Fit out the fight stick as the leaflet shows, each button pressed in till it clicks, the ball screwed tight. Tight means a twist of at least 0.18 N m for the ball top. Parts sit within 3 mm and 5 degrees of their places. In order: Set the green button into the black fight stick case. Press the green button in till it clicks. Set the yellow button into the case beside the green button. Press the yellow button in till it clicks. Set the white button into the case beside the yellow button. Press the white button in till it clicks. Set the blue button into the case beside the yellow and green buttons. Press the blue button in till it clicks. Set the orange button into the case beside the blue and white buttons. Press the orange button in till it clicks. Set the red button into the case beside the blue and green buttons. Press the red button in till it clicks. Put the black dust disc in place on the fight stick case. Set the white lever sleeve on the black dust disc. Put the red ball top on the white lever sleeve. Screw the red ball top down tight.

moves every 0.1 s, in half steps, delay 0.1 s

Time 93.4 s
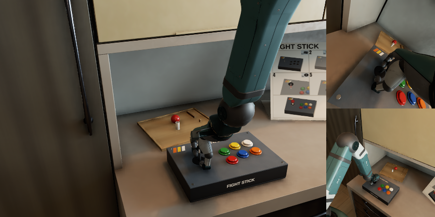C525 R520617415488599497476500597025t516519607i516573608m506545564e550483359

Rt499498500m500500506
R500498500t500499500m500500506
R500484500
R500468500
R500448500m500500501
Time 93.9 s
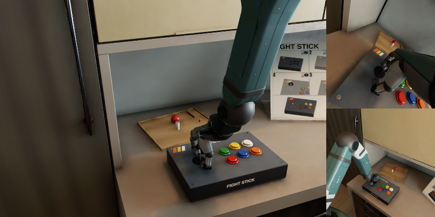C525 R520615415488599497476500597029t516517607i516577608m506544573e551481357

R500436504
R497440522500498498500m500500501
R494454540502496496500
R492472546502496496500
R492484542502496496500
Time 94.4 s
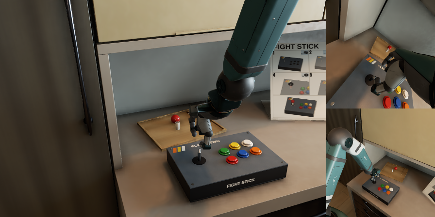C525 R519601421490599497474500597029t516517607i516577608m506544574e554475351

R495492524
hold
R500500502500500500500
hold
hold
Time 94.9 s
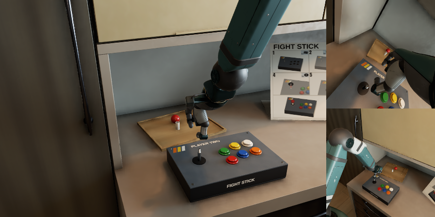C525 R518600425491600498473500596029t516517607i516577608m506544574e554476352

hold
Rt501498504i500503505m500500504
Rt502491512i501512514m499504522
Rt502481516i504522516m499523542
Rt498476512i505522510m500554544
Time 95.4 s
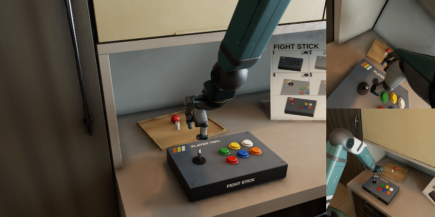C525 R518600425491600498473500596046t518508618i517590622m505547597e554476352

Rt499481505i505512504m501553528
Rt498489500i505505500m502541509
Ri503503499m501518500
hold
Ri501502500
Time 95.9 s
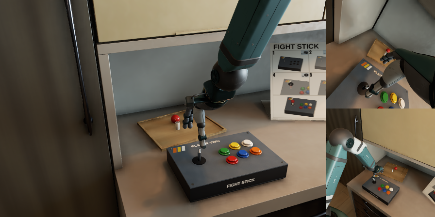C525 R518600425491600498473500596096t515488623i523605624m506605625e554476352

R500500506t500509501i500487501m500490500
R497502520t500511501i500483501m500488500
R497506532502502500500t500514501m500488500
R496510538502504502500t500512500i500488500m500488500
R496510540t500512500i500487500m500488500
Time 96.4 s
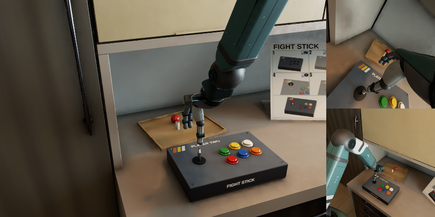C525 R518601431491600498474499597072t515503625i523588625m506591625e553479356

R496510540502502500500t500512500i500487500m500488500
R496510540504502500500t500512500i500488500m500488500
R496512540504502502500t500511500i500490500m500488500
R496512540502504502500t500510500i500496500m500489500
R496510540t500508500i500496500m500495500
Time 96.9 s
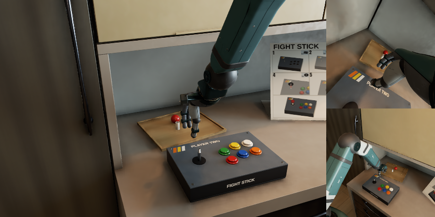C525 R516604441490599500476497597037t515520625i523570625m506572625e552485362

R498510540502502500500t500503500m500496500
R496512540504502502500t500499500i501500500m500499500
R496512540504502502500t500504499i500498500m500496499
R496512540t500502500i500499500m500499500
R496512540502502500500t500506499i500497500m500498500
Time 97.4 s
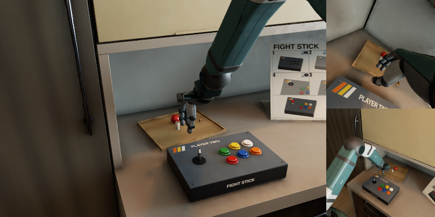C525 R515607452489599502478496598028t515525624i524568625m506568625e551492367

R496510540504502502500t499500500i500501500m500501500
R496510540504502502500i500501500m500501500
R496512540t500498500
R496512540502502502500
R498512538504502502500
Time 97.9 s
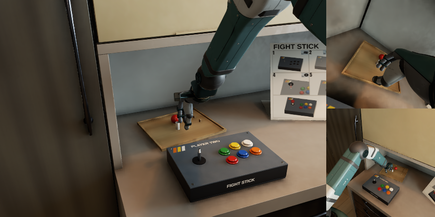C525 R514610462488599504480493598028t515525624i524568625m506568625e550499372

R498512538
R496512540502502502500
R496510540502502502500
R496510540
R496512538502502502500
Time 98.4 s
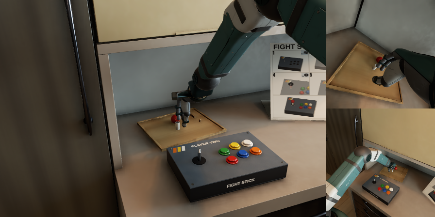C525 R513613473487599506482492598029t515525624i524568625m506569625e550508377

R496516538504502502500
R497514532
hold
R500502504
hold
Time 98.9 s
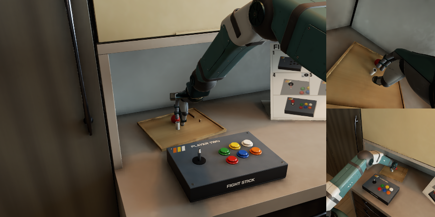C525 R512616479486599508483490598029t515525624i524568625m506569625e550515380

hold
R492506508
R483514515500498500500
R483522513
R490522508t500504500i500495500m500496500
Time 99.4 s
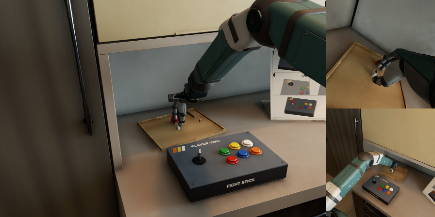C525 R509619481487599507482490598029t515525624i524568625m506569625e549520381

R496516504
R498514502i500495500m500495500
Rt500503500i500495500m500495500
R500502500t500503500i500495500m500496500
Rt500503500i500495500m500495500
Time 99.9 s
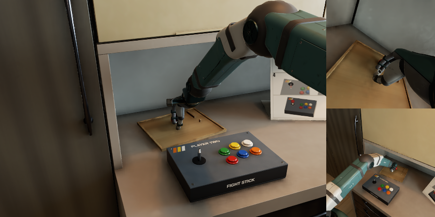C525 R509621482486599508482490598016t515530624i524561625m506562625e548523381

Rt500503500i500495500m500495500
Rt500503500i500495500m500495500
Rt500503500i500495500m500495500
Rt500499500i500494500m500498500
R500498500t500502499i500499499m500499499
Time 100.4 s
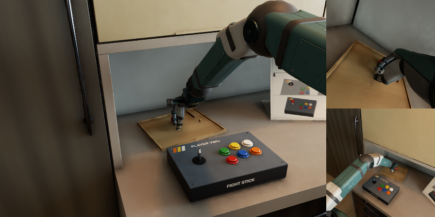C525 R509621482486599508482490598008t515532624i524554626m506556626e548523381

R500486500t500507498i499498498m500498498
R500470498i499500499
R500454492t500505499m500499500
R503448482m500498500
R510454452i499497499
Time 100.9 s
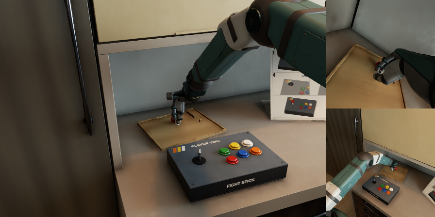C525 R509613480486599508482490598007t516533624i524555626m507557625e549515379

R515470421498498500500
R518478405
R518480403496498498500t500505499m500497498
R518478403496498498500t500506499
R518478405496498500500
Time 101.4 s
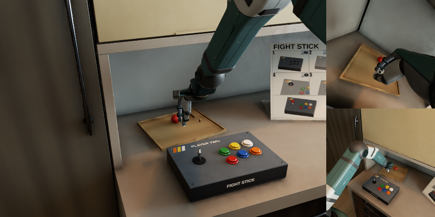C525 R514606457486599506480491598007t515533624i523555625m507556625e551494369

R518478405496498500500
R516478403i500497499
R516476403496496498500
R514476405496496498500
R512482414496496498500
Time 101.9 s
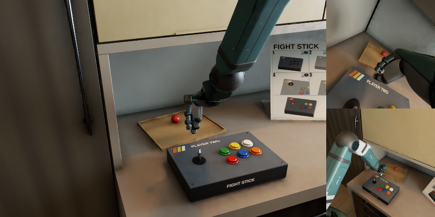C525 R519600432487599504478493597007t516534624i524554625m507556625e554478355

R509488426
R505494440498496500500
R502498452
R499502466498498500500
R499506474
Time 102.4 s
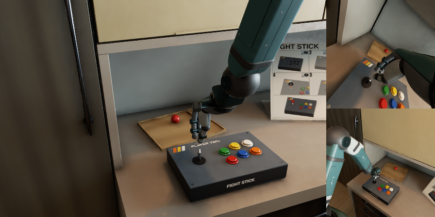C525 R521598417487599503475494597007t516534624i524554625m507556625e556472348

R499504486498498500500
hold
R500500500
hold
R500502500500498498500
R500504500500492494500
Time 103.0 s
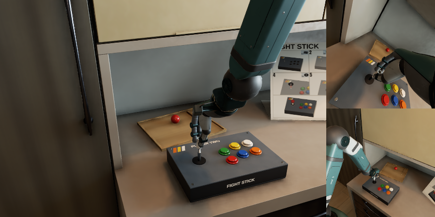C525 R520599415487599502474495597007t516534624i524554625m507556625e555472347

R498506500498488490500
R498508500498490492500
R500510502
R500514500
R500518500
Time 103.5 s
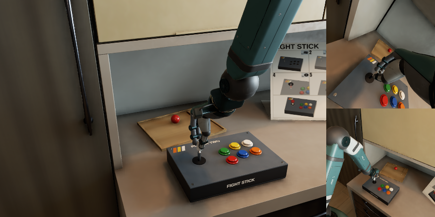C525 R521601415493600501468497595007t516534624i524554625m507556625e554473349

R500522500
R500524500
R500526500
R500524500
R500518500
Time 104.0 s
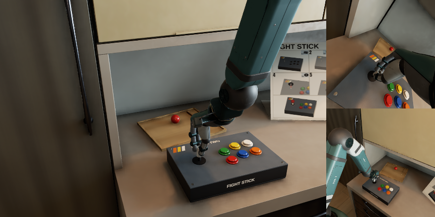C525 R520607415492600501468497595007t516534624i524554625m507556625e552477353

R500512500
hold
hold
hold
Rt500503499i500499500m500499500
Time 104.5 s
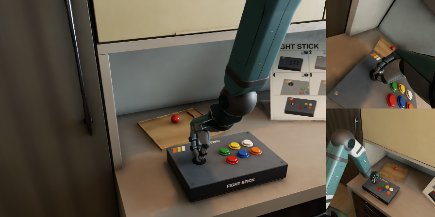C525 R520609415492600501468497595007t516534624i524554625m507556625e552478354

Rt500501500i500499500m500499500
Rt500498500i500502500m500502500
Rt500496500i500504500m500504500
Rt500489500i502515500m500512500
Rt500483500i500522500m500520500
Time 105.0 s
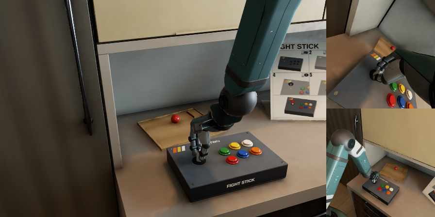C525 R520609415492600501468497595017t515529624i525560626m507561625e552478354

Rt500488500i499517500m500515500
hold
hold
hold
hold
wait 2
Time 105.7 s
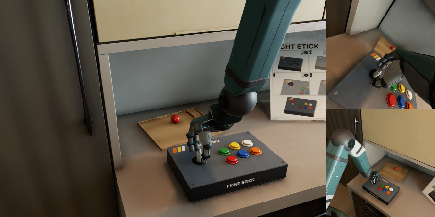C525 R520609415492600501468497595045t515517624i524577626m507576625e552478354

hold
R500490500
R500476500
R504466508502502502500
R507460524502506504500
R508472550500512506500
R509494578502518508500
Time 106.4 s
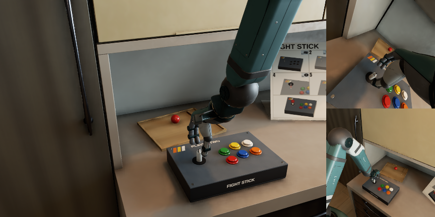C525 R521602418491600502471495596045t515517624i524577626m507576625e555475351

R508518592502520510500
R506528598502520510500
R502530596504516510500
R498530596504514508500
R494528598504512508500
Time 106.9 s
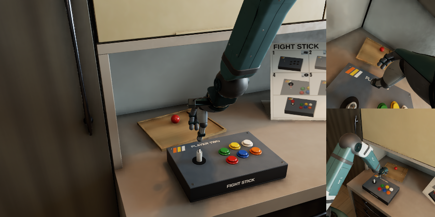C525 R521607442483598505487493599045t515517624i524577626m507576625e554488365

R490524600504510508500
R486520599504508506500
R482516599502506504500
R480512599502506504500
R480510599502504504500
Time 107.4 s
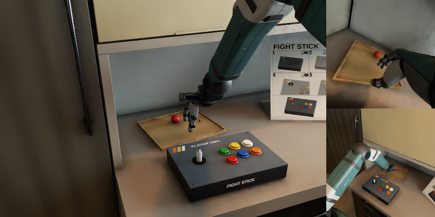C525 R517613468478597507496492600045t515517624i524577626m507576625e552506376

R480510591504504504500
R483510577
R485508559
R488508546
R493506530502502502500
